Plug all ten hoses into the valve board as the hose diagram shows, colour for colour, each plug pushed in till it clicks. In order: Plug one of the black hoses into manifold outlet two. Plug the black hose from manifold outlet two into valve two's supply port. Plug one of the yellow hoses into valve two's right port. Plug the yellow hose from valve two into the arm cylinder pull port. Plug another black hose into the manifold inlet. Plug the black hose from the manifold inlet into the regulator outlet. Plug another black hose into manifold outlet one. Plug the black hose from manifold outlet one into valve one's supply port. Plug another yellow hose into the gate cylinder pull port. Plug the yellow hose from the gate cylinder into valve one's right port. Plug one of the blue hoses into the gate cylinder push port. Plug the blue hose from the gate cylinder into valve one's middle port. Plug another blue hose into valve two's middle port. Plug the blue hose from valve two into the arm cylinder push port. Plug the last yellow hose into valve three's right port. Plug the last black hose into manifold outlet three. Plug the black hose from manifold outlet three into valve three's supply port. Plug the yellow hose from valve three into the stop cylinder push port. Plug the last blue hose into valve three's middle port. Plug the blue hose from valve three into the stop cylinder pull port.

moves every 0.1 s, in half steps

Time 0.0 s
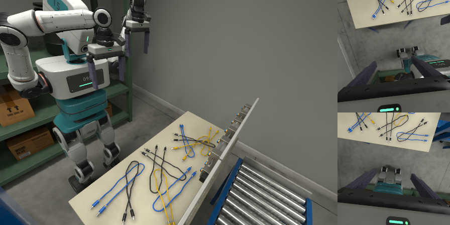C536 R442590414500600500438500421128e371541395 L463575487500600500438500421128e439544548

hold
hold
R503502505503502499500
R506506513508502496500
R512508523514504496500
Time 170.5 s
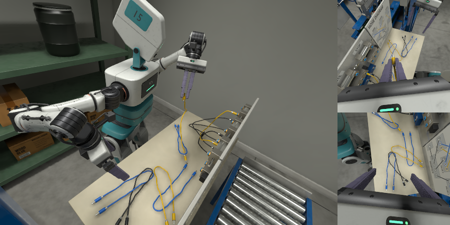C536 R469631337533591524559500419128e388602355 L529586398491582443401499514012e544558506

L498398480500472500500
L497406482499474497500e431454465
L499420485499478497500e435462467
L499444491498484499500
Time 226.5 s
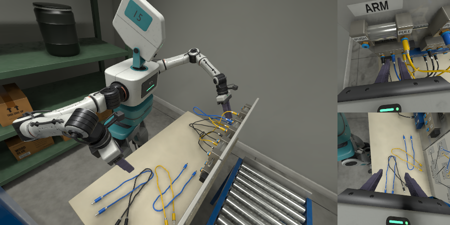C536 R477633343533591526562501421073e394607350 L619643445544583465438499422028e556576536

R585528548501492496461 L451414543502506501500e469466557
R587530551503492497500 L453426548501518503500e472480562
R587532549504490495500 L458446552503530503540e479502567
R587534549504490495500 L465468556504544506540e485522567
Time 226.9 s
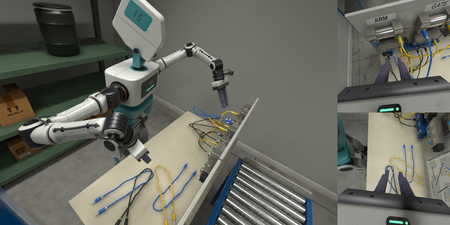C536 R496640353533590530567501426034e404606343 L609627455539583460428500430028e550572550

R585536548504490495500 L468488559506556506540
R585538548504490495500 L470498562509560505540
R585540548504492495500 L470504562509562505540
R584540546503492497500 L468508561508562502540
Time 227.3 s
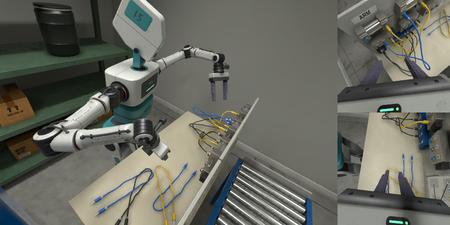C536 R515648365532588535573501431034e420607337 L602625469516587453405500467093e548580561

R585542542503492497500 L470512562508562502535
R587542536504492495500 L469516564508562501500e498516514
R590542529502492494500 L470520562508560501500e499510508
R587546524501494496500 L472520556509554499500
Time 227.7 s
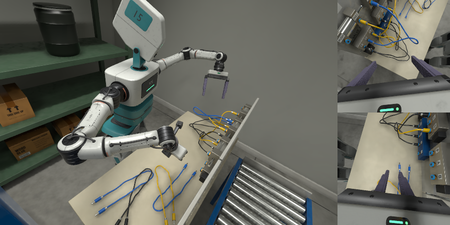C536 R534658373531586540577501437034e439610334 L595628483494589455401500514128e548585565

R581550522501496496500 L476522549507546498500
R562556522501496496500 L485516535504532499500
R543554522 L492508518504518501500
R524540516 L496502505
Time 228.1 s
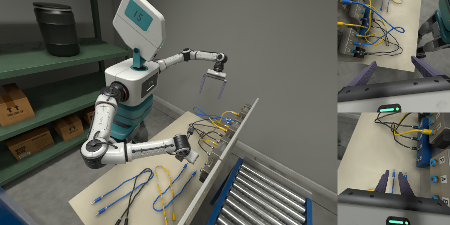C536 R548669379531585542580501440034e453615335 L591632490484591462408500539128e548587566

R512524508
R503510503 L500500500501500498500
hold
hold
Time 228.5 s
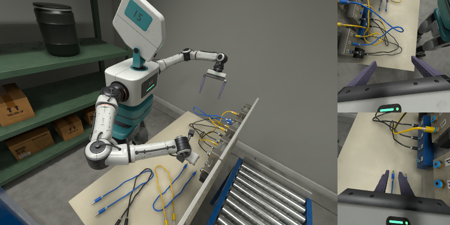C536 R549672380532585542579500439034e454616335 L591632490484591462408500539128e548587566

hold
hold
R500512500499498502497
R500528500499496502500
R498550499497494501500
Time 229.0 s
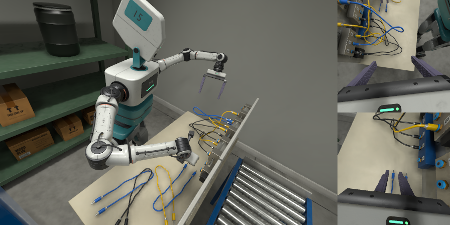C536 R549675380530586542580501440034e455617336 L591632490484591462408500539128e548587566

R498564499497494501500e510512503
R500560500500496500500
R500546500
R498532499
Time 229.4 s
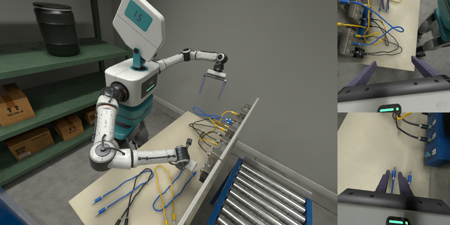C536 R549688380529586542582501443031e457621336 L591632490484591462408500539128e548587566

R500518500498500499500
R500508500
hold
hold
R502502501
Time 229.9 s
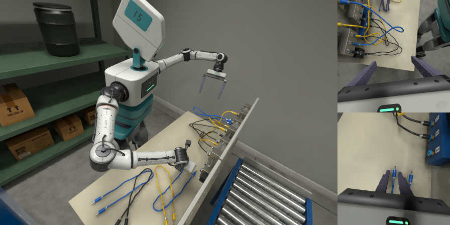C536 R549690380529586542582500443031e456621336 L591632490484591462408500539128e548587566

R502500501500500500469
hold
hold
hold
hold
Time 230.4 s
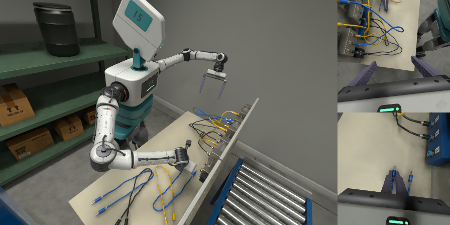C536 R549690380529586542582500443012e457621336 L591632490484591462408500539128e548587566

hold
R498498499
R497490501
R494478504
R489458509
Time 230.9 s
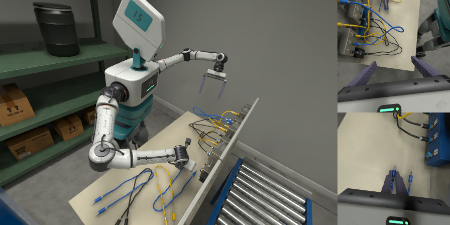C536 R548687381529586542582500443012e456621336 L591632490484591462408500539128e548587566

R486444512
R489452509
R494470506
R497486503
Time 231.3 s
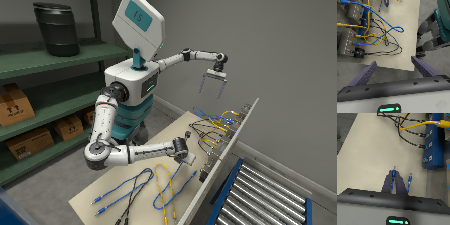C536 R546677383529586542582500443012e454617335 L591632490484591462408500539128e548587566

hold
hold
hold
hold
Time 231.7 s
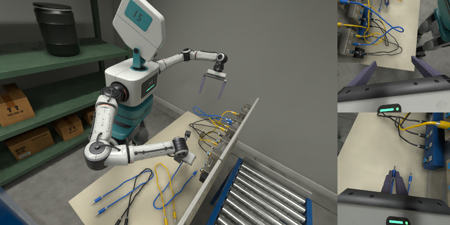C536 R546677383529586542582500443012e453617335 L591632490484591462408500539128e548587566

hold
hold
hold
hold
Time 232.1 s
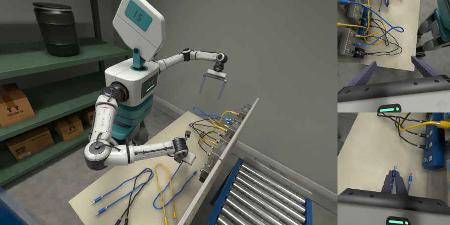C536 R546677383529586542582500443012e453617335 L591632490484591462408500539128e548587566

R500492500
R499478502500504500500
R499454504500508500500
R498430506499512502500
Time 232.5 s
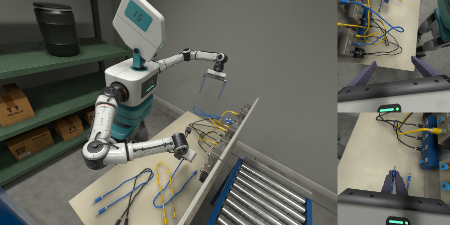C536 R546670383531586540580500439012e453616335 L591632490484591462408500539128e548587566

R497410510499514502500e495468496
R496400511499516502500e497464497
R497396510502518501500e503464499
R497398510502518501500e506464502
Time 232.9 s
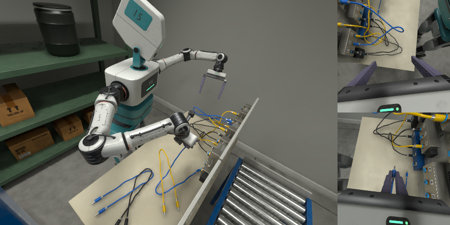C536 R545648385536586536571500429012e452608335 L591632490484591462408500539128e548587566

R495398509499518502500
R495396509499518502500
R497396510500518500500
R497398510500518500500
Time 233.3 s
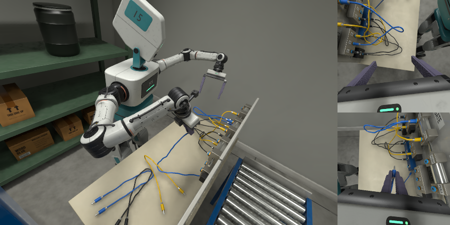C536 R544625387540586530560500420012e456600335 L591632490484591462408500539128e548587566

R496398511499518502500e525450512
R496396513499516502500e527446515
R493396515500518500500e527444519
R492398518500518500500e526442523
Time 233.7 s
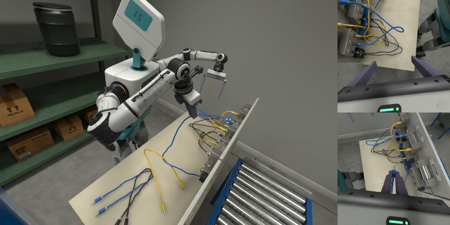C536 R542602390543587524548501412012e462589339 L591632490484591462408500539128e548587566

R492400518500518500500
R492398518500518500500
R492398518500518500500
R493398517498518499500e518428543
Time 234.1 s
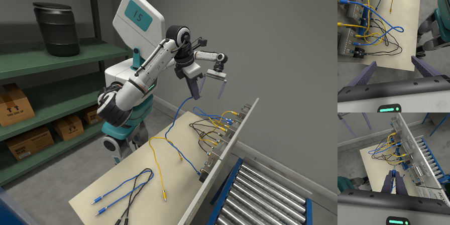C536 R540579394546587519536501407012e468575346 L591632490484591462408500539128e548587566

R493400517498518499500e503418551
R492400518500518500500e490414558
R492398518500518500500e483412566
R493398517500518500500e487418574
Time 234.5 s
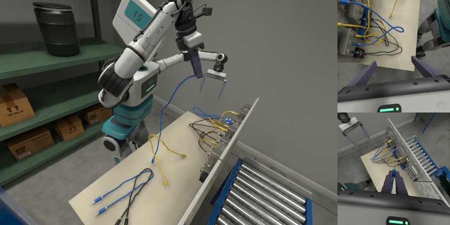C536 R538557398547587512523501403012e466556359 L591632490484591462408500539128e548587566

R493408517498516499500e497434575
R494422513498514499500e505450569
R498448508499510497500e505470550
R499474504501506498500e502486528
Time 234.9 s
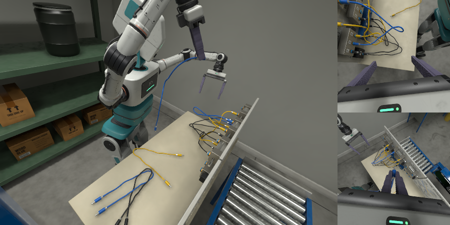C536 R537542401549587507514500401012e467545373 L591632491484591462408500539128e548587566

R500490500e501494511
hold
hold
hold
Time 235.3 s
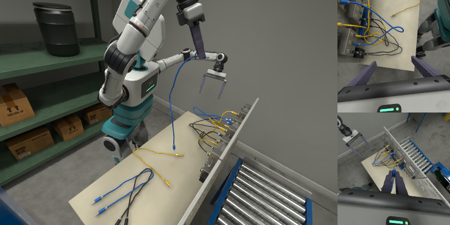C536 R537541401549587507513501401012e467544375 L591632490484591462408500539128e548587566

hold
hold
hold
hold
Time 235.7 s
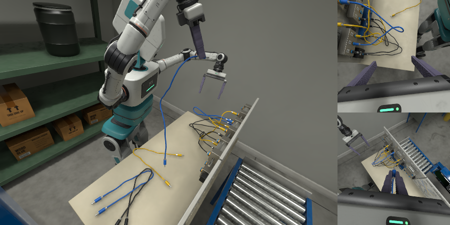C536 R537541401549587507513501401012e467544375 L591632490484591462408500539128e548587566

hold
R504508501498502499500
R509520505497506501500
R518544510499512502500
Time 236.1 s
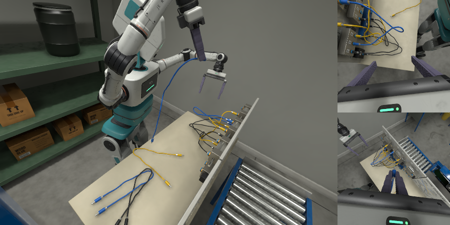C536 R539545402549587504510499400012e467545374 L591632490484591462408500539128e548587566

R529566515500518500500
R534584519500524500500 L500500500
R535592522502526501500e507518477
R537596522502526501500e511516485
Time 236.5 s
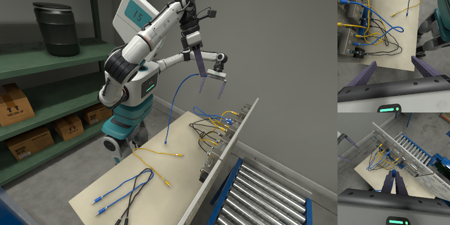C536 R546564406549587495491499400012e469549368 L591632490484591462408500539128e548587566

R537596522500526500500e519516493
R538598520500524500500e525514500
R535598522502524501500e528512503
R533598521502524501500e533512508
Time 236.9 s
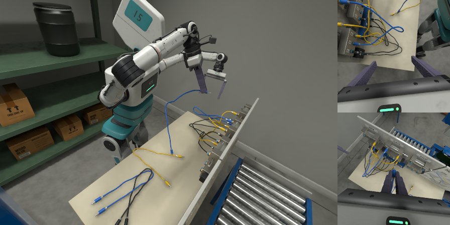C536 R554585411547587486472500404012e474552368 L591632490484591462408500539128e548587566

R535598522500524500500e537512514
R536598520500524500500e542512520
R534598519500524500500e545514523
R531598520500522500500e546518527
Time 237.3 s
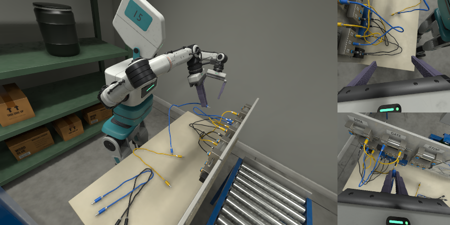C536 R562607415543587477455499411012e483555372 L591632490484591462408500539128e548587566

R531598520500522500500e549520530
R532598517500522500500e550524533
R534598513501520498500e551530531
R534596505501516498500e545536523
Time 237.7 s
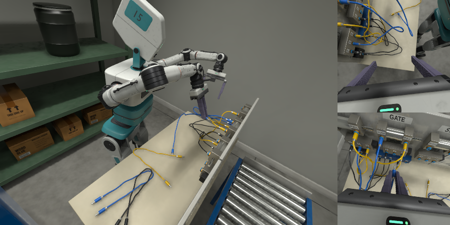C536 R569630419539587470441499419012e494560380 L591632490484591462408500539128e548587566

R536594493500510500500e540540513
R543588476502504501500e534544500
R550576463
R552558456501500498500
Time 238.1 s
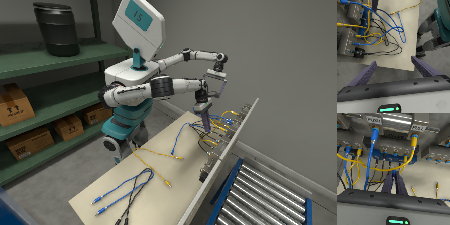C536 R579648413538587469438499422012e502570381 L591632490484591462408500539128e548587566

R552540456
R539522469
R523510482
R509502492
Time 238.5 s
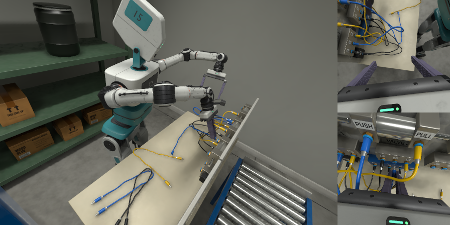C536 R587652407538587469438500422012e505576380 L591632490484591462408500539128e548587566

hold
hold
hold
hold
hold
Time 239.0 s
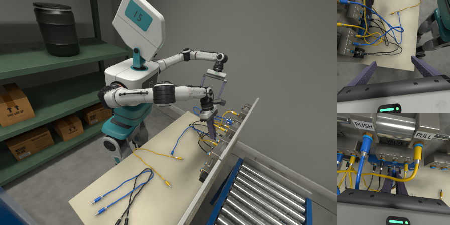C536 R587652407539587469438500422012e505576380 L591632490484591462408500539128e548587566

R506500494
R511500491
R509500492
R508500494
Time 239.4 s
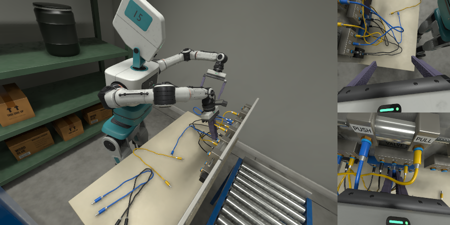C536 R588652405538587469438500422012e506577380 L591632490484591462408500539128e548587566

R509500492
R511500491
R514500488
R516500484
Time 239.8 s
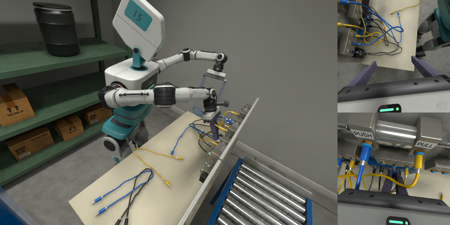C536 R590652405538587470438500421012e506578380 L591632491484591462408500539128e548587566

R511502485
hold
hold
hold
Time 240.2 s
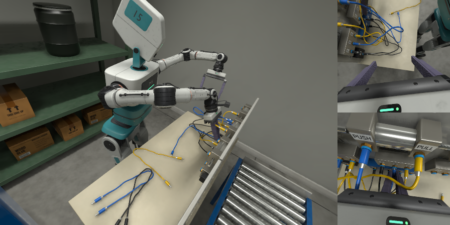C536 R591652404539587470438500421012e506578380 L591632491484591462408500539128e548587566

R509502486
R516502482
R519502479497502497500e502498507
R520504477494500492500
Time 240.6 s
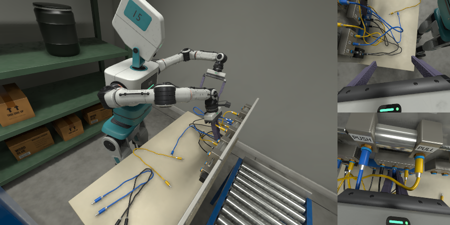C536 R592652404538587469438499422012e507578381 L590631491484591462408501539128e548587566

R520504477494500492500
hold
R522500478501502503500
R519498479508502509500
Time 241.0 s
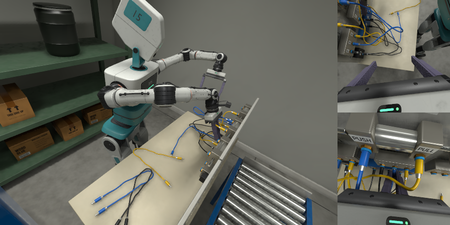C536 R592652404536588470438499422012e507579381 L590631491484591462408501539128e548587566

R516500482
R508502488499500496500
R505502491
hold
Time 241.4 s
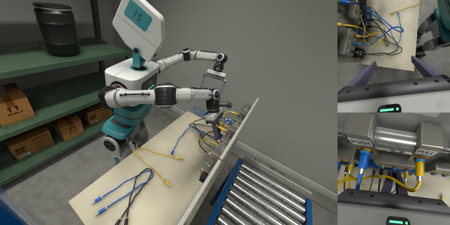C536 R593652403537588470438499422012e507579381 L591632491484591462408500539128e548587566

hold
hold
hold
hold
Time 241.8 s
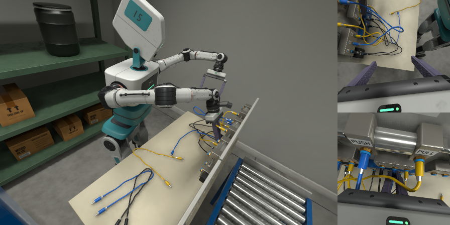C536 R593652403537588470438499422012e507579381 L591632491484591462408500539128e548587566

hold
hold
hold
R500500494
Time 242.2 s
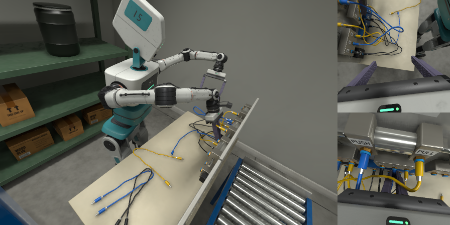C536 R593652403537588470438499422012e507579381 L591632491484591462408500539128e548587566

R494500498500500500516
hold
hold
hold
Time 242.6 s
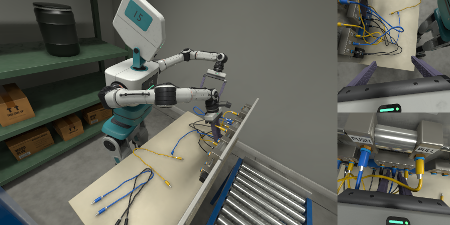C536 R592652404537588469438499422027e507578381 L591632491484591462408500539128e548587566

hold
hold
L499500497499500502460
R497492497 L494502492499500502460
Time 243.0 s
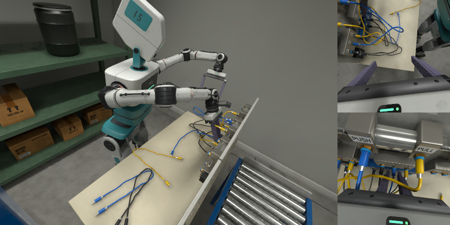C536 R592652404537588469437499422027e507578381 L591632490483591462408500539128e548587566

R493480502 L487504481500500500460
R482458511 L473508460
R468436521 L456512440497498501460e502492492
R460420527 L446516426497498501460e504490489
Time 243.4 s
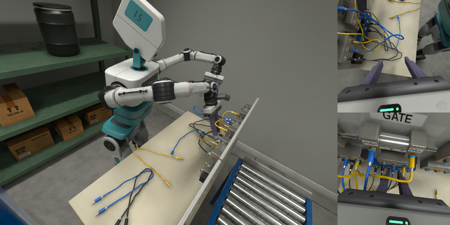C536 R587641407537588469438499422028e504573381 L584634480484591461408500538069e549586565

R455414530502498501500 L440520420497498501460e511494480
R449422515502492501500 L439524415497498501475e515494473
R444438492502488501540 L439524415496498501500e517494466
R433462468501482503540 L438524413e517492461
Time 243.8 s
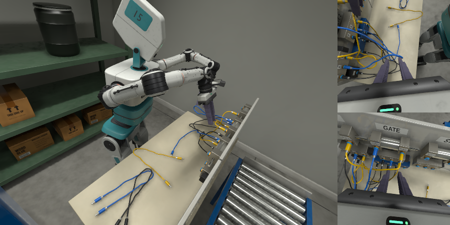C536 R575626408539588473443500418028e495564376 L570639461484590459407500537034e552585559

R421484452501474503540e421490418 L437526415495498503500e518490455
R415498443501472503540 L439526415e518490449
R413504443501472504540 L439528415e520492443
R411508442501470504540 L439528415496498501500e518492437
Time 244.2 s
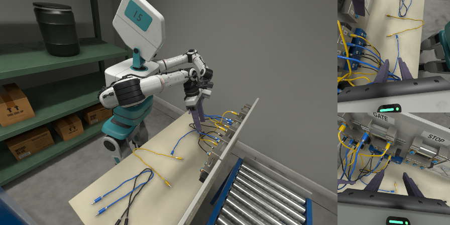C536 R556625396543588482462500407068e477565357 L557645442483589458407500536034e556582547

R411506442501470504540 L441526416e515490433
R409504442501470504540 L439524415495498503500e511490426
R412504440501470504540 L439524415e509490421
R412504440501470504532 L442528418496498501500e503492417
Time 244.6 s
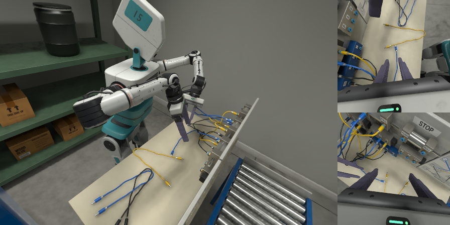C536 R537625383545589493485500401125e452575342 L543651424483588455406499535034e559580530

R412504440501472504500 L445534422e500496416
R409504442499472504500 L454548428497498501500e499508418
R409504442499470504500 L461562437e499518424
R410506440501470504500 L474570450e499524437
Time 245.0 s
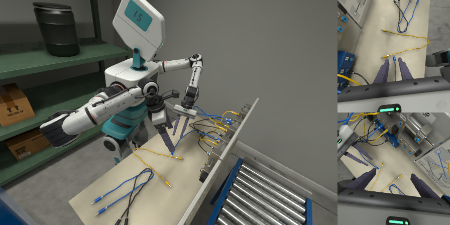C536 R517626370544590503507500400128e428593336 L533663408482587454406499534034e559581512

R410506440501470504500 L483568461e498526447
R412506440499470504500 L491550474498500499500
R410508440499470504500 L498528487
R409510442499470504500 L499510496
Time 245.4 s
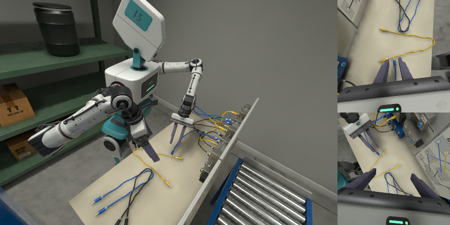C536 R498627356541590513530500405128e412610340 L531672403482587454406499534034e558586503

R408510439499470504500
R408512439499472504500
R411514442498472506500 L502500501
R420512447498474506500e469506519
